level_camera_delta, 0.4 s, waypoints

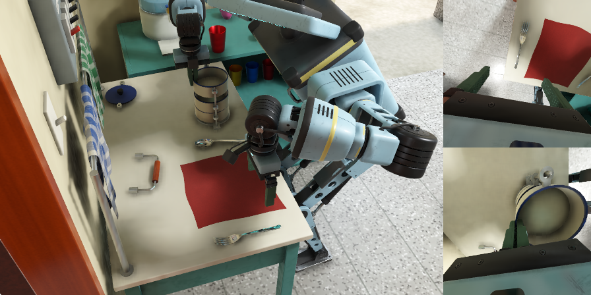R -122 861 1229, 0 100 0, 98 0 21, 3. L 69 801 712, 0 100 0, -28 0 96, 110. Base. Camera 1145, -2 69 72, 100 3 0

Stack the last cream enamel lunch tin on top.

R500516501499500500497
